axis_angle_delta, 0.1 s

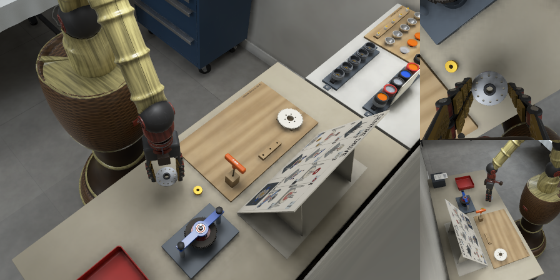R 493 -161 86, 0 -1 -100, -64 -76 1, 63. Base. Camera 908 -507 1039, -34 45 -83, 79 61 1

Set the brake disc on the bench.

position: -0.5 0.2 -2.5; rotation: -0.05 0.01 1.00 1.1; gripper: 5.5
